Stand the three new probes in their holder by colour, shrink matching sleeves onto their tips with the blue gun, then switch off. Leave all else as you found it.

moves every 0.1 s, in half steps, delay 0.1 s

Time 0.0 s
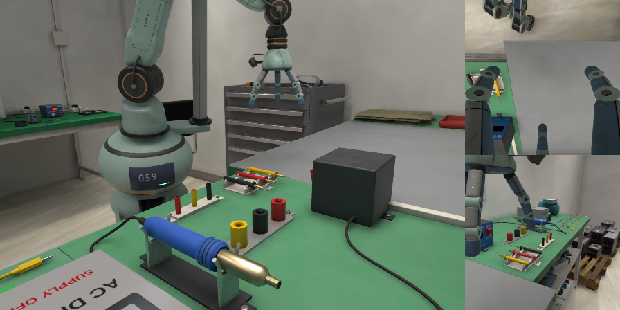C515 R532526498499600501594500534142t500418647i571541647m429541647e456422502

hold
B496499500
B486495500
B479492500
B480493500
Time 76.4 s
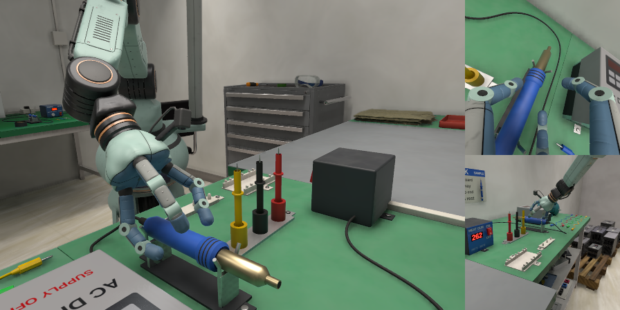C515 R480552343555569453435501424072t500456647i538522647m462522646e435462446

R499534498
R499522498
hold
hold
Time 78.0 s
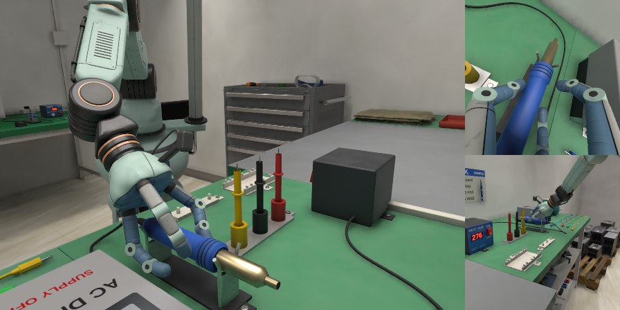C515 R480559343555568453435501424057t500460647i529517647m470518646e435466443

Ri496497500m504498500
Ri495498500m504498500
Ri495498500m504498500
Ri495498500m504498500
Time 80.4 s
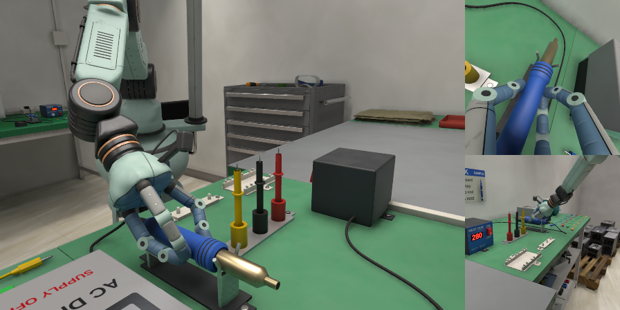C515 R480559343555569453435501424020t500461646i508505646m495503646e435466443

Rt500515496i484491489m514492489
Rt500518495i482489487m517490487
Rt500520494i479487484m520488484
Rt500523492i477486481m522487481
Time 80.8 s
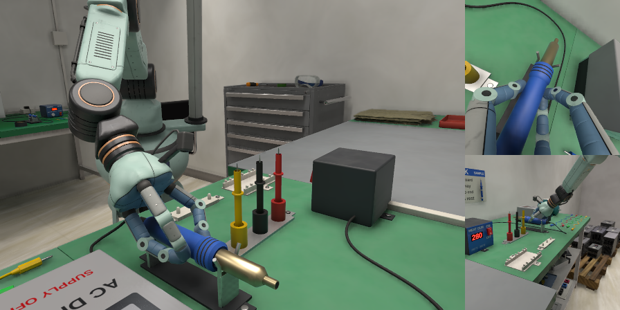C515 R480559343555568453435501424018t500463646i506504645m495503645e435466443

Rt500525491i475485479m525486479
Rt500526490i474484477m526485477
R497498499
hold
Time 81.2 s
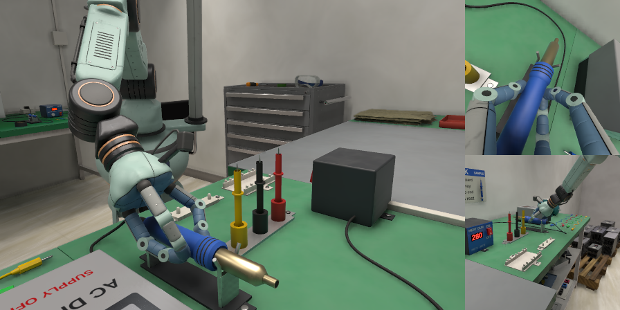C515 R480559343555568453435501424017t500463646i506504645m496503645e435466443

hold
hold
R498488501
R496472502
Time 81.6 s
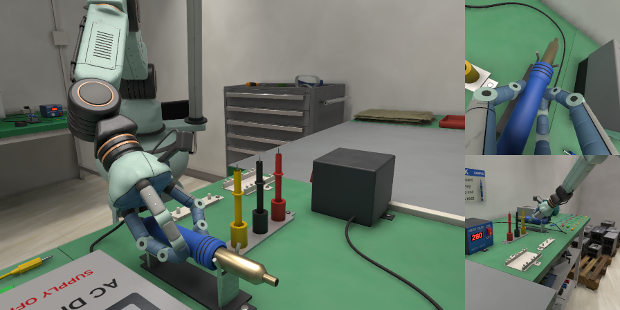C515 R480558343556568453435501424017t500463646i506504645m496503645e435466443

R493454505
R490448513
R474452531500496500500
R456470549500492500500
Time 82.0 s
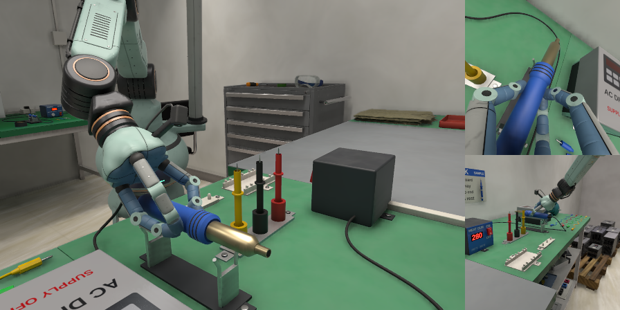C515 R478549345556568453435500424017t500464646i506505644m496503645e434460447

R442484564500490500500
R437494572500488500500
R436500575500488500500
R440500573502488499500
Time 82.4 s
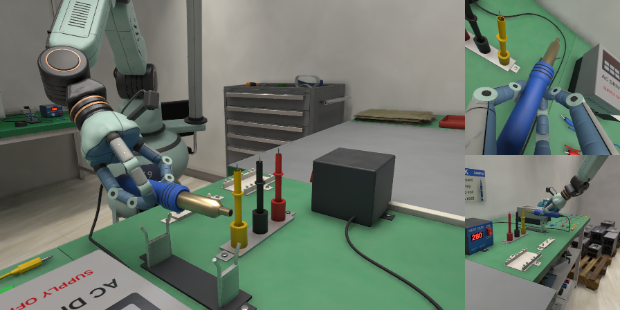C515 R465545359559568456441500420017t500464646i506505644m495503645e428449454

R451500575502488499500m525485478
R467500577503488501500
R487502573501488502500
R501502565500490500500
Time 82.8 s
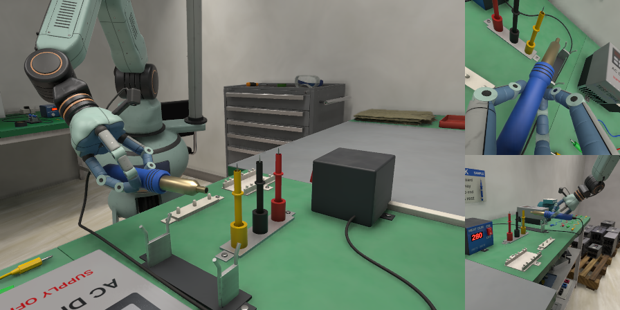C515 R457545376562568461448500415017t500464646i506505644m495503645e423442460

R506500550502494499500
R507500532503496501500
R504500516
hold
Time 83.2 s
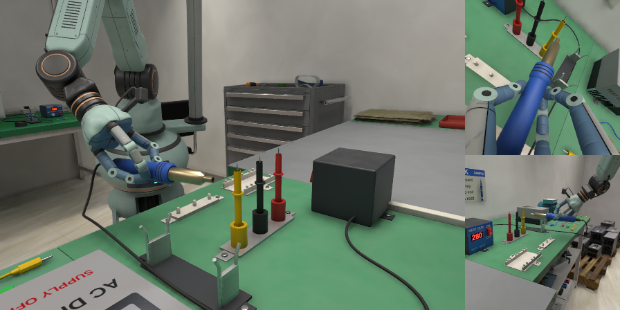C515 R458546385564568464451500413017t500464646i506505644m495503645e423437465

hold
R501502502
R504504505
R505504507m525486479
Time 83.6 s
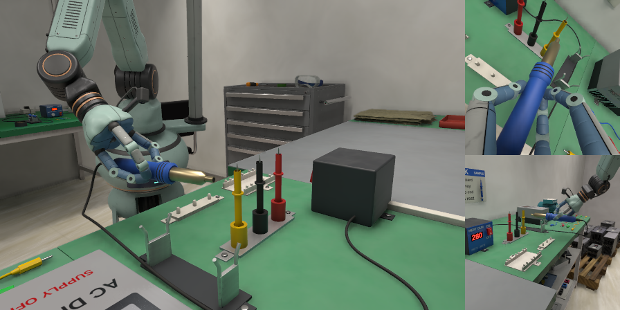C515 R458546385564568465451500413017t500464646i506505644m495503645e423437465

R505504507
hold
hold
R500498500
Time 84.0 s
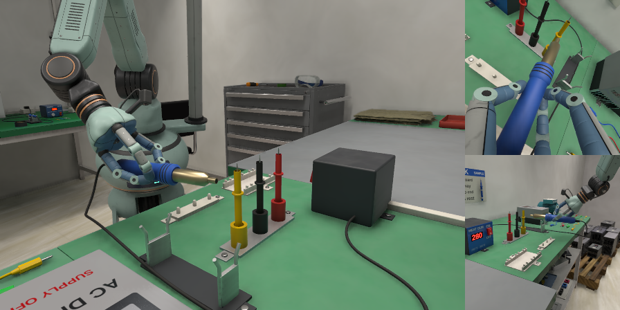C515 R459547386564568465451500413017t500464646i506505644m495503645e424437465

hold
hold
R500498500
hold
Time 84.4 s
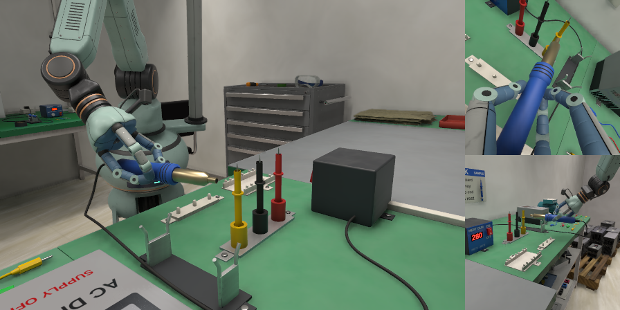C515 R459546386564568465451500413017t500464646i506505644m495503645e424437465

R500498500
hold
hold
R500498500
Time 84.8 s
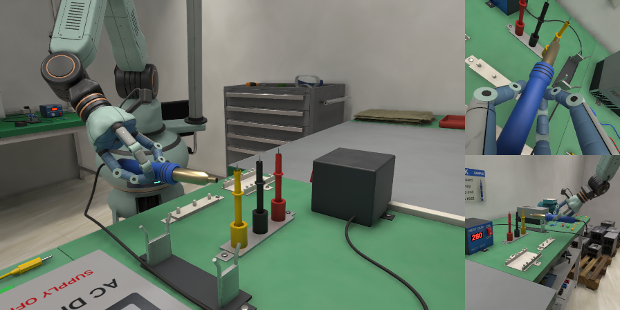C515 R459546386564568465451500413017t500464646i506505644m495503645e424437465

hold
hold
hold
R500498500
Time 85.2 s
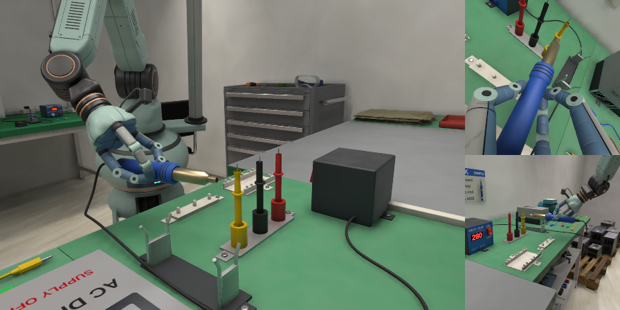C515 R459546386564568465451500413017t500464646i506505644m495503645e424437465

hold
hold
hold
R500498500
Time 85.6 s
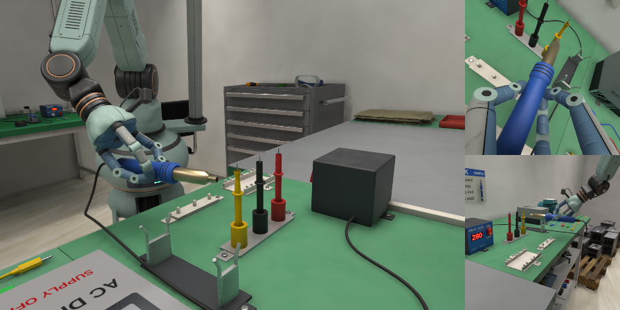C515 R459546386564568465451500413017t500464646i506505644m495503645e424437465

hold
hold
hold
R499498503m525487480
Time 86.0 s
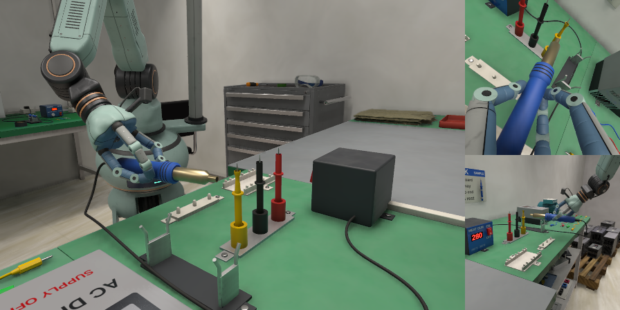C515 R460546386564568465451500413017t500464646i506505644m495503645e424437465

hold
R500498500
Rm526484476
R500498500
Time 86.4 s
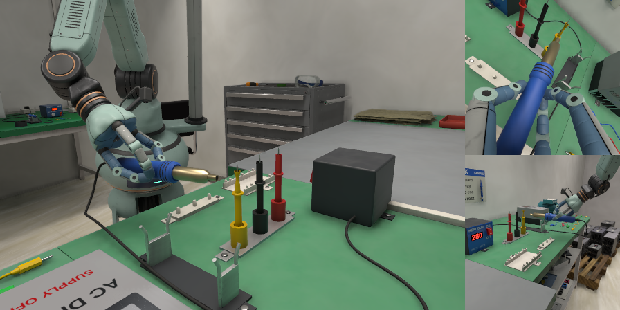C515 R460546386564568465451500413017t500464646i506505644m495503645e424437466

hold
Rt500526490
R500498500
hold
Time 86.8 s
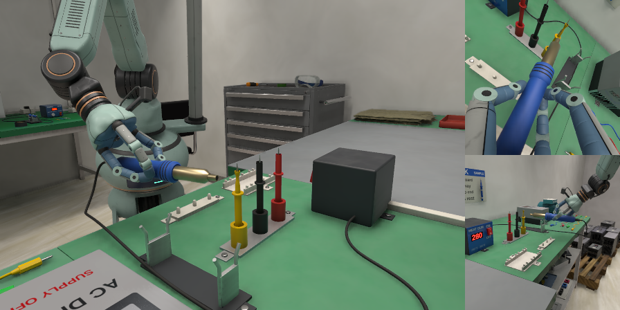C515 R460545386564568465451500413017t500464646i506505644m495503645e424437466

hold
hold
R500498500
hold
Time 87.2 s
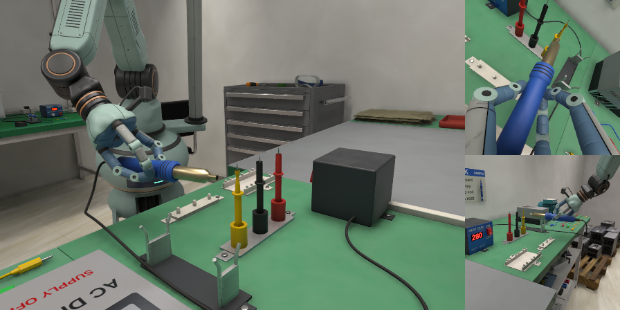C515 R460545386564568465451500413017t500464646i506505644m495503645e424437466

hold
hold
R500498500
hold
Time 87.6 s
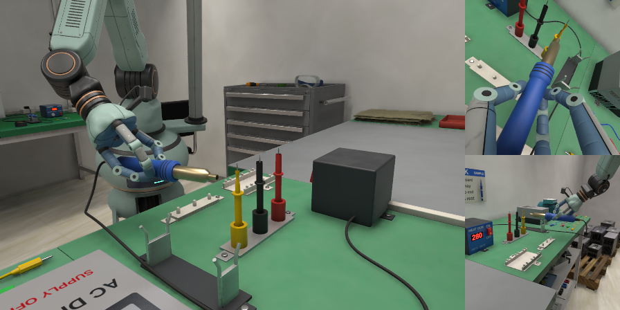C515 R460545386564568465451500413017t500464646i506505644m495503645e424437466

hold
hold
R500498500t500525491m527484476
hold
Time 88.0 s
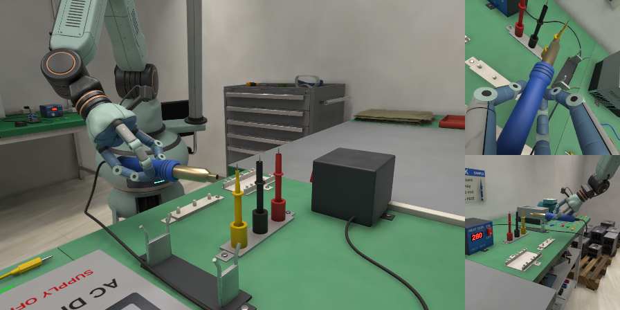C515 R460545386564568465451500413017t500464646i506505644m495503645e424437466

hold
R498498501
hold
R500498500
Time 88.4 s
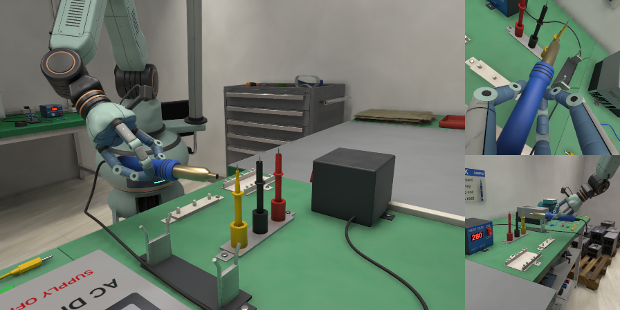C515 R460545386564568465451500413017t500464646i506505644m495503645e424436466

hold
R500498500
Rm527484475
hold
R500498500
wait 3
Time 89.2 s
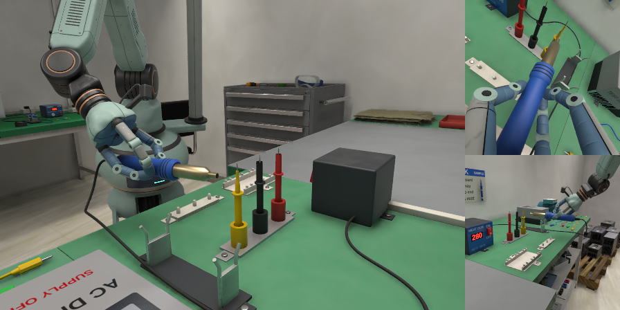C515 R460544386564568465451500413017t500464646i506505644m496503645e424436466

hold
hold
R501500502
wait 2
Rm528484474
hold
R501498502
R507500510
R518504523
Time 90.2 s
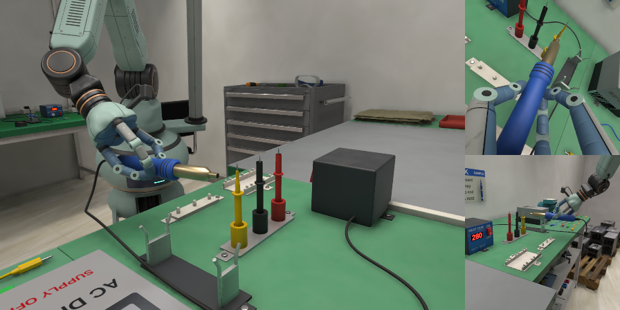C515 R460544386564568465451500413017t500464646i506505644m496503645e424436466

R532508539
R541510550
R536508543
R523506529
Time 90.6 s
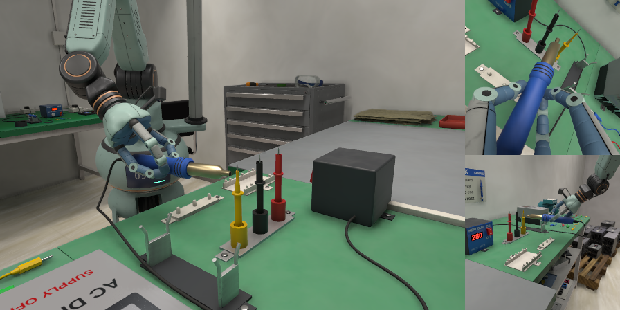C515 R466546394564568464451500413017t500464646i506505644m496503645e427434469

R510502513
R504500505
hold
hold
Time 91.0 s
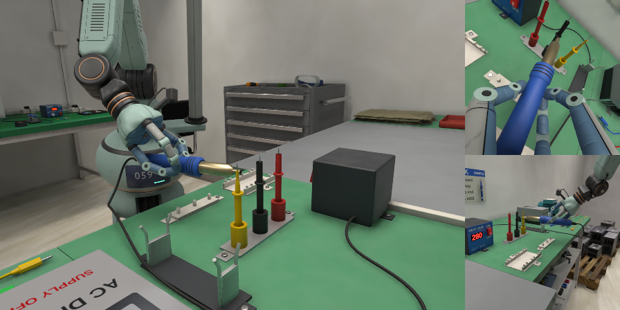C515 R470547397564568465451500413017t500464646i506505644m496503645e428433471

hold
hold
R500498500
Rm528483473
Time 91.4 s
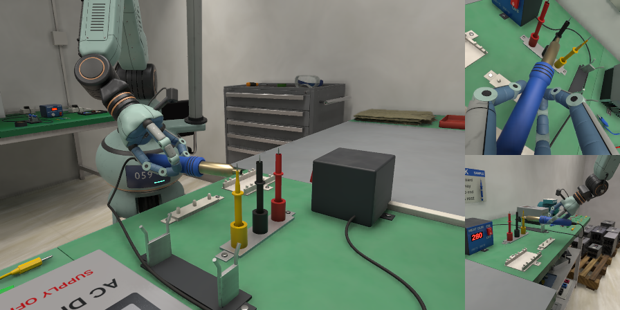C515 R470547397564568465451500413017t500464646i506505644m496503645e428433471

hold
R498498501
hold
R500498500
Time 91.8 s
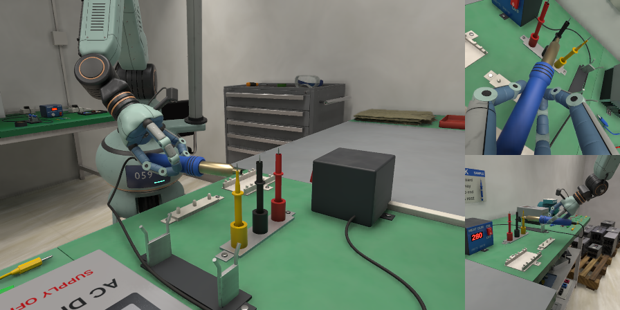C515 R470547397564568465451500413017t500464646i506505644m496503645e428433471

hold
R500498500
hold
hold
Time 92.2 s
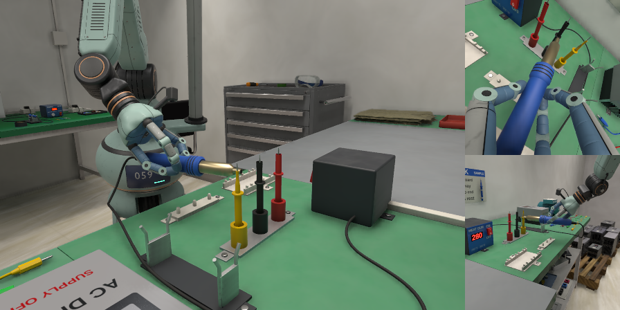C515 R470546397564568465451500413017t500464646i506505644m496503645e428433471

R500498500
hold
hold
hold
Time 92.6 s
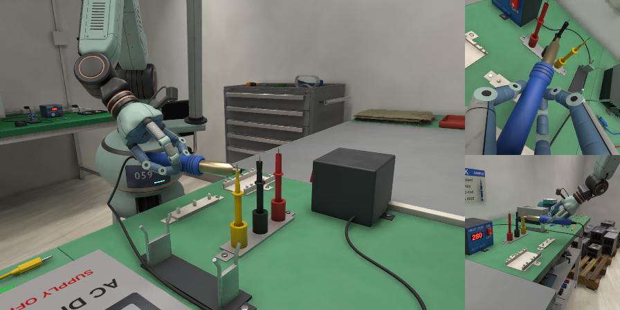C515 R470546397564568465451500413017t500464646i506505644m496503645e428433471

R500498500
hold
hold
hold
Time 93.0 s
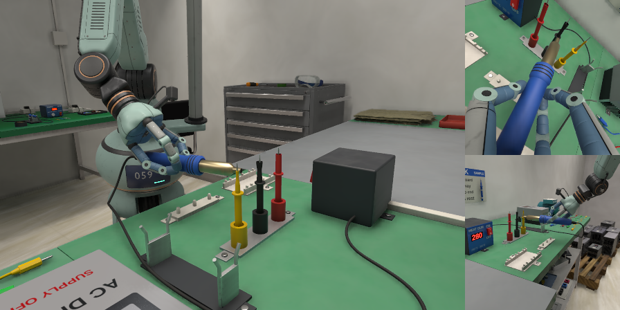C515 R470546397564568465451500413017t500464646i506505644m496503645e428433471

R501498502m529483472
hold
R500498500
hold
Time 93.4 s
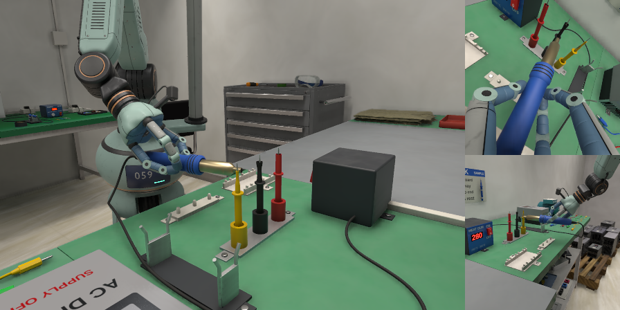C515 R470546397564568465451500413017t500464646i506505644m496503645e428433471

R498498501
hold
R500498500
hold
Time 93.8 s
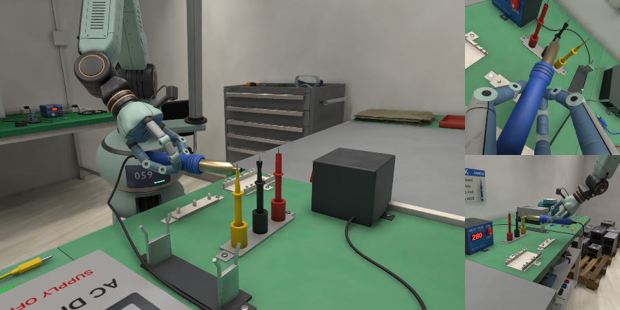C515 R470546397564568465451500413017t500464646i506505644m496503645e428433471

R500498500
hold
hold
R500498500
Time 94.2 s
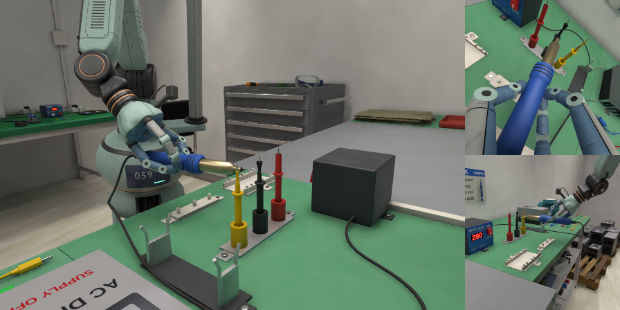C515 R470546397564568465451500413017t500464646i506505644m496503645e428432472

hold
hold
R500498500
hold
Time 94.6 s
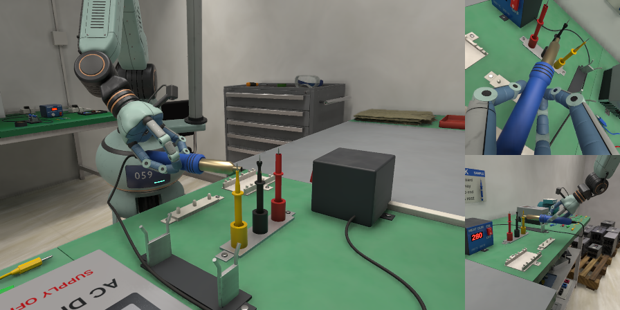C515 R470545397564568465451500413017t500464646i506505644m496503645e428432472

hold
R500498500
hold
Rt500524492m529483471
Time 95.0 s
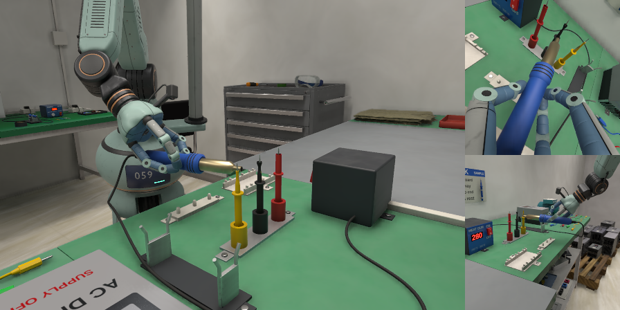C515 R470545397564568465451500413017t500464646i506505644m496503645e428432472

R499498503
hold
R500498500
hold
